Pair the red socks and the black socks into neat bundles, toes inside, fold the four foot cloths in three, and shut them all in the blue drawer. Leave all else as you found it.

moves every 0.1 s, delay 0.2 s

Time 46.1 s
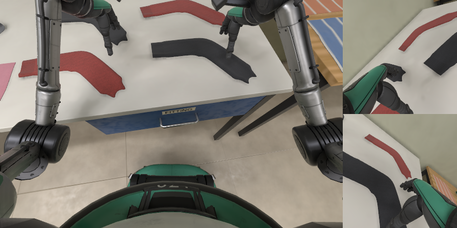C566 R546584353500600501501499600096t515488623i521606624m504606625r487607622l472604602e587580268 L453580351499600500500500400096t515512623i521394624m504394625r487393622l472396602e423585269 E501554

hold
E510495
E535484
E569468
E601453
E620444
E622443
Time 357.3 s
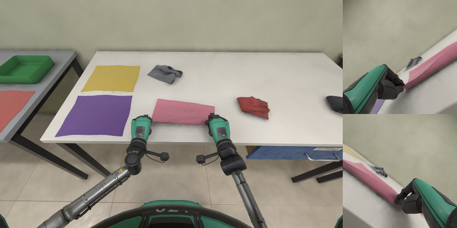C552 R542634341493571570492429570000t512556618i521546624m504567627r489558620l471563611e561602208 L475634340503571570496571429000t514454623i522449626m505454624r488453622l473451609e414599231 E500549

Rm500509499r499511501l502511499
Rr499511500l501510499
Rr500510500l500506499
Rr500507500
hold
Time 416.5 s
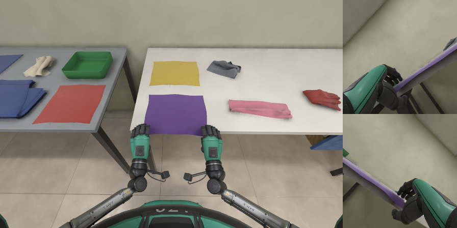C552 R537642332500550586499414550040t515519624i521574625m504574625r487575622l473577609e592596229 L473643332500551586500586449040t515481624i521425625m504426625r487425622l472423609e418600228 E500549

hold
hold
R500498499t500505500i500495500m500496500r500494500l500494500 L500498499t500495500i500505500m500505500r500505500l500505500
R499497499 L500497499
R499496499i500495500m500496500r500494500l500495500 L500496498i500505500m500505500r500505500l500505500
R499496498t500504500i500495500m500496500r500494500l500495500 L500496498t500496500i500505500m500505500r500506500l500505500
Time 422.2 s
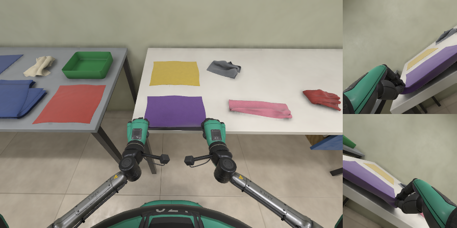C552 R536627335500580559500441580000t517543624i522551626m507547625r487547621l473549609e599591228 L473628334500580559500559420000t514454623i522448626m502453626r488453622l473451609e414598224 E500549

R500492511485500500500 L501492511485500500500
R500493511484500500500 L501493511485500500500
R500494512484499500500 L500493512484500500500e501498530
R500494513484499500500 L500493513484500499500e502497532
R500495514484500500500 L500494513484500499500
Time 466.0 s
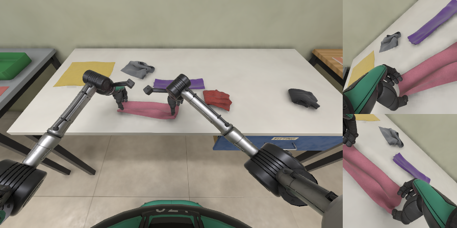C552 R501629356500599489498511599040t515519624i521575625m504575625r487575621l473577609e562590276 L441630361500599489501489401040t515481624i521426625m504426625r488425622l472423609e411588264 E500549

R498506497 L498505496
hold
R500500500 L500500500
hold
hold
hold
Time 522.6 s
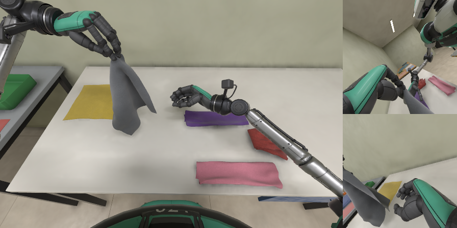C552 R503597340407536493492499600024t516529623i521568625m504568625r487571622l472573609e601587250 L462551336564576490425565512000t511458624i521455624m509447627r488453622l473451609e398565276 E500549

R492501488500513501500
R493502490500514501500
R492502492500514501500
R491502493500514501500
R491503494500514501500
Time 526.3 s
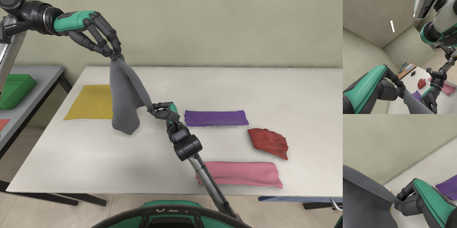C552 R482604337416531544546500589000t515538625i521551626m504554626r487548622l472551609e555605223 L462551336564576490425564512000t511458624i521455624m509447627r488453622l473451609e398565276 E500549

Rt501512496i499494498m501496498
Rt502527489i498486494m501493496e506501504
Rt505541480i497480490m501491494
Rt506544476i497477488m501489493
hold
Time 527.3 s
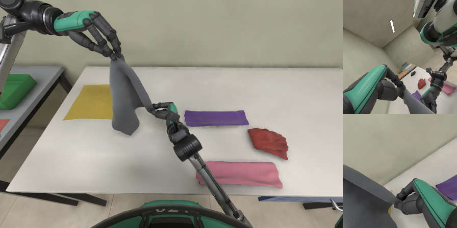C552 R482604337416531544546500589000t515539625i522551626m504552626r487547622l473549609e558605225 L462551336564576490425564512000t511458624i521455624m509447627r488453622l473451609e398565276 E500549

hold
hold
hold
hold
hold
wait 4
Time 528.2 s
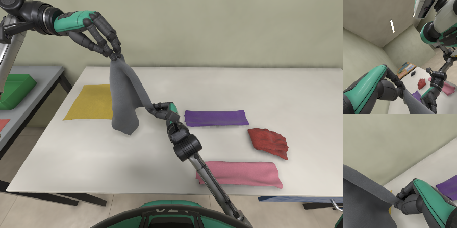C552 R482604337416531544546500589000t515539625i522551626m501551625r487547622l473549609e558605225 L462551336564576490425564512000t511458624i521455624m509447627r488453622l473451609e398565276 E500549

hold
hold
hold
hold
hold
B497501500
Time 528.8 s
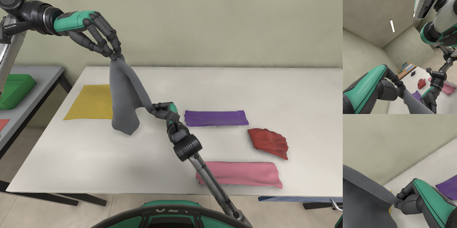C552 R482604337416531544546500589000t515539625i522551626m501551625r487547622l473549609e558605225 L462551336564576490425564512000t511458624i521455624m509447627r488453622l473451609e398565276 E500549

B489506500
B479511500
B470516500
B462520500
B457524500
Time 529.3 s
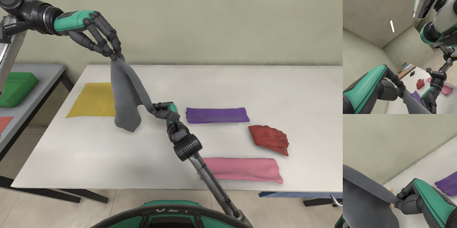C552 R482605337416531544546500589000t515539625i522551626m501551626r487547622l473549609e558605224 L462551336563576489424564512000t511458624i521455624m509447627r488453622l473451609e398565275 E500549

B455525500
B456524500
B458522500
B463520500
B470516499
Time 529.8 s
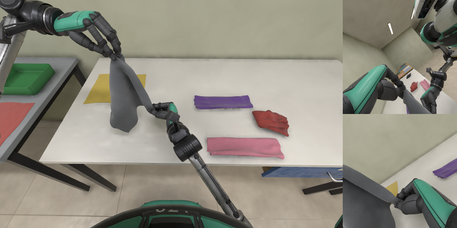C552 R482604338416531544546500589000t515539625i522551626m501551626r487547622l473549609e558605225 L462551336564576490425565513000t511458624i521455624m509447627r488453622l473451609e399565276 E500549

B480511500
B490505500
hold
hold
hold
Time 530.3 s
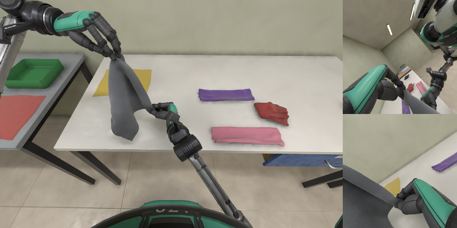C552 R482604337416531544546500589000t515539625i522551626m501551626r487547622l473549609e558605225 L462551336564576490425564512000t511458624i521455624m509447627r488453622l473451609e398565276 E500549

R500499498 L499499498
hold
hold
hold
hold
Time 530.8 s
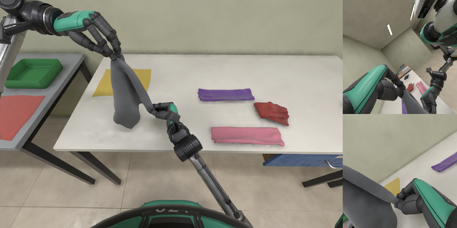C552 R482604337416531544546500589000t515539625i522551626m501551626r487547622l473549609e558605225 L462551336564576490425565513000t511458624i521455624m509447627r488453622l473451609e398565276 E500549

hold
hold
hold
hold
hold
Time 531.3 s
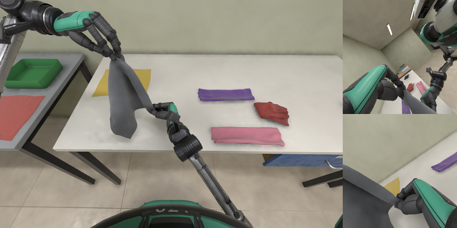C552 R482604337416531544546500589000t515539625i522551626m501551626r487547622l473549609e558605225 L462551336564576490425564512000t511458624i521455624m509447627r488453622l473451609e398565276 E500549

hold
hold
hold
hold
hold
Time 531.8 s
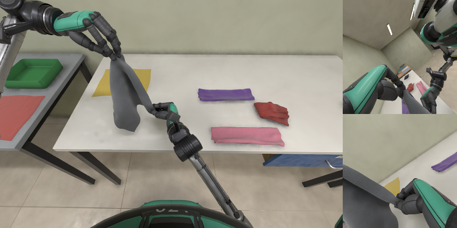C552 R482604337416531544546500589000t515539625i522551626m501551626r487547622l473549609e558605225 L462551336564576490425564512000t511458624i521455624m509447627r488453622l473451609e398565276 E500549

hold
hold
hold
hold
hold
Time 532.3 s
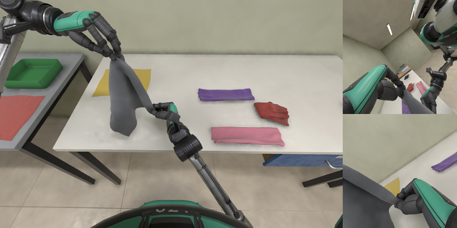C552 R482604337416531544546500589000t515539625i522551626m501551626r487547622l473549609e558605225 L462551336564576490425564512000t511458624i521455624m509447627r488453622l473451609e398565276 E500549

hold
hold
hold
hold
hold
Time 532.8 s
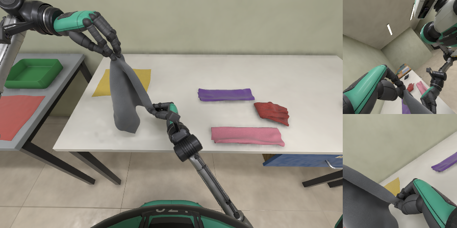C552 R482604337416531544546500589000t515539625i522551626m501551626r487547622l473549609e558605225 L462551336564576490425564512000t511458624i521455624m509447627r488453622l473451609e398565276 E500549

hold
hold
hold
hold
hold
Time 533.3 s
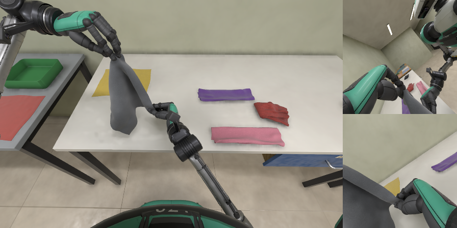C552 R482604337416531544546500589000t515539625i522551626m501551626r487547622l473549609e558605225 L462551336564576490425564512000t511458624i521455624m509447627r488453622l473451609e398565276 E500549

hold
hold
hold
hold
hold
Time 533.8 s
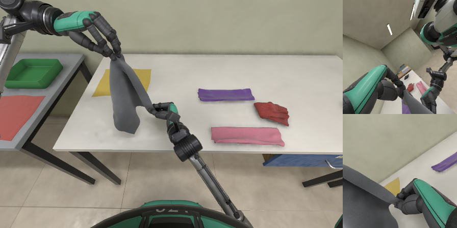C552 R482604337416531544546500589000t515539625i522551626m501551626r487547622l473549609e558605225 L462551336564576490425564512000t511458624i521455624m509447627r488453622l473451609e398565276 E500549

hold
hold
hold
hold
hold
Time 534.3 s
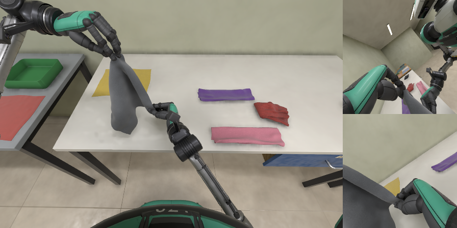C552 R482604337416531544546500589000t515539625i522551626m501551626r487547622l473549609e558605225 L462551336564576490425564512000t511458624i521455624m509447627r488453622l473451609e398565276 E500549

R504494499499499498500e514500508 L500497499500500501500
R509488498499498496500e526499516 L501494498500499501500
R514483498498498494500e529498518 L501493498500498502500
R515482498498497493500 L501493497500498502500
R515480497498496493500 L501492497500499503500
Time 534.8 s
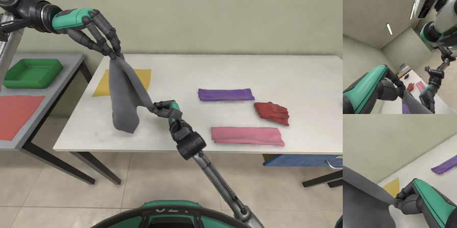C552 R486600337417536542545499589000t515539625i522551626m501551625r487547622l473549609e566605229 L462549336562578490423563512000t511457624i521455624m509447627r488453622l473451609e398565276 E500549

R515480497497496492500 L501492496500499503500
R517479497497496491500i496476488 L501492496501498503500
R518478497497496491500 L501492496501497503500t509462479
R518478497497496491500t506539478 L502493496500498503500
R517479497496496490500 L502494496500498503500
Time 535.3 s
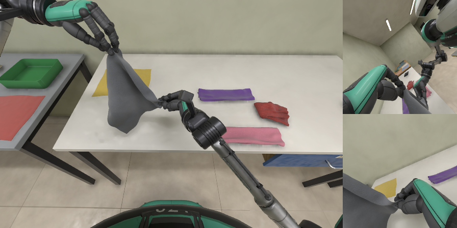C552 R494590335421550535538497592000t514543624i522552626m502548624r487547622l473549609e578602239 L463545334558581493420559510000t511457624i521455624m509447627r488453622l473451609e396562275 E500549

R516481497496495489500e518488525 L502496496500498504500
R516483497496495488500e518487525 L501496496501497504500
R516487496497495488500 L502498495501497504500
R515490495498496489500 L502500494500497505500
R514491495498496490500 L503503494500498505500
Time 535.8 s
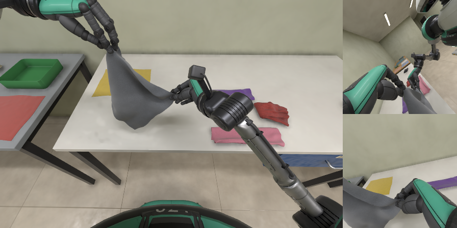C552 R503582333430567525530496595000t514543624i522552626m502548624r487547622l473549609e586596250 L463544332553585496415553507000t511457624i521455624m509447627r488453622l473451609e394560274 E500549

R514491495499496490500 L502505495500498505500
R514492495499496489500 L502508495500497505500
R513493495499497489500 L503509494500497505500
R512493496498497489500 L503511494500497505500
R511494495498496488500 L503513494500497505500m496516491
